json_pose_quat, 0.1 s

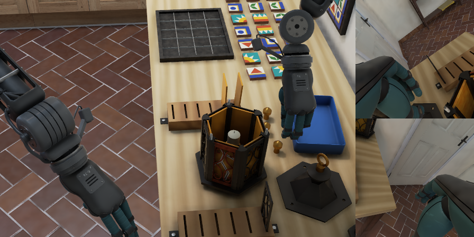R 265 -260 1005, 1 0 -100, 98 17 1, 96, tips 15 -12 123, 21 106 124, 4 106 125, -13 107 122. L 320 183 1001, 0 0 -100, -81 59 -1, 15, tips 16 -33 124, 24 -62 125, 6 -63 125, -10 -40 66. Base. Camera 733 -499 1752, -55 47 -69, 65 76 0
{"right": {"position": [0.265, -0.260, 1.005], "rotation": [0.002, 0.643, 0.766, 0.004], "gripper": 0.096, "thumb": [0.015, -0.012, 0.123], "index": [0.021, 0.106, 0.124], "middle": [0.004, 0.106, 0.125], "ring": [-0.013, 0.107, 0.122]}, "left": {"position": [0.320, 0.183, 1.001], "rotation": [0.001, -0.455, 0.890, -0.002], "gripper": 0.015, "thumb": [0.016, -0.033, 0.124], "index": [0.024, -0.062, 0.125], "middle": [0.006, -0.063, 0.125], "ring": [-0.010, -0.040, 0.066]}, "base": [0.000, 0.000, 0.000]}

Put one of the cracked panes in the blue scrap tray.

{"left": {"position": [0.306, 0.172, 1.001], "rotation": [0.002, -0.527, 0.850, -0.004], "gripper": 0.021, "thumb": [0.015, -0.029, 0.125], "index": [0.024, -0.065, 0.126], "middle": [0.006, -0.065, 0.126], "ring": [-0.010, -0.040, 0.067]}}
